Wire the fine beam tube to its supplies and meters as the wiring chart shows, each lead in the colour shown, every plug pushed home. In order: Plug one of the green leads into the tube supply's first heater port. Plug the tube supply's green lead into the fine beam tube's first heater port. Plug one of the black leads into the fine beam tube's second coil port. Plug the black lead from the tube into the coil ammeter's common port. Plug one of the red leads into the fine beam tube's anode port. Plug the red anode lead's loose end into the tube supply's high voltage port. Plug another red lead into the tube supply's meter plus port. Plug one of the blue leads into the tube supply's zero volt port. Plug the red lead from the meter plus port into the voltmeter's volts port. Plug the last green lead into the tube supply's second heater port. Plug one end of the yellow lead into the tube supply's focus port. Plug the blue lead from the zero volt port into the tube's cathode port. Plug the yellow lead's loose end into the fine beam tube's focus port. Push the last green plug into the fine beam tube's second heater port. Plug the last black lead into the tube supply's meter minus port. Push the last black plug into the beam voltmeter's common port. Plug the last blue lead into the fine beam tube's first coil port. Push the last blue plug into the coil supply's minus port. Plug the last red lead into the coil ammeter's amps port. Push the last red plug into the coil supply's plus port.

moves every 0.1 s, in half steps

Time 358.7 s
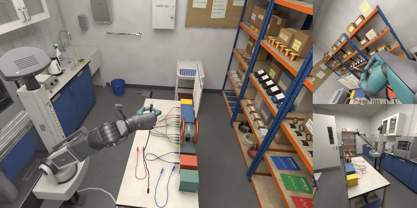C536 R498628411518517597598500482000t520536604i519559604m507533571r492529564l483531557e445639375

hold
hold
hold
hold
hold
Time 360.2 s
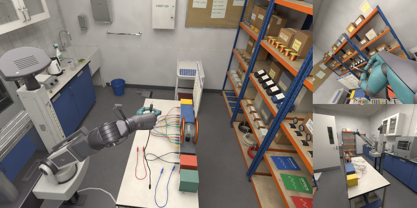C536 R498628411518517597598500482000t520536604i519559604m507533571r492529564l483531557e445639375

hold
B500501500
B500506500
B500513500
B500520500
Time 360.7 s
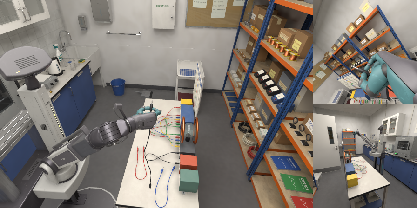C536 R498628413518517597598500482000t520536604i519559604m507533571r492529564l483531557e445639377

B500526500
B500532500
B500538500
B499544500
B499549500
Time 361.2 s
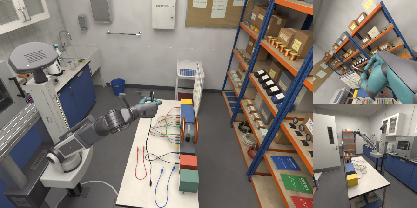C536 R499628432518517597598500482000t520536604i519559604m507533571r492529564l483531557e446639396

B500554500
B500558500
B500561500
B500564500
B500566499
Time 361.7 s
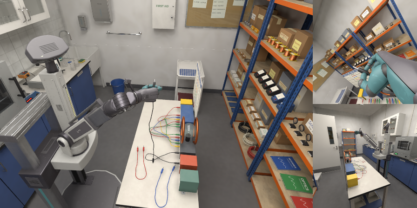C536 R501628465518517597598500482000t520536604i519559604m507533571r492529564l483531557e447639429

B499567499
B499567500
B500567500
B500566500
B499565500
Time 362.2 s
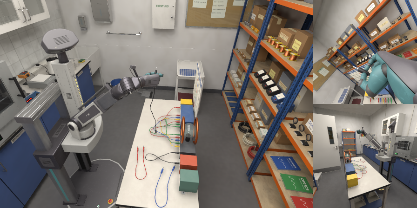C536 R502628498518517597598500481000t520536604i519559604m507533571r492529564l483531557e449639466

B499563500
B500560500
B500556500
B500552500
B500547500
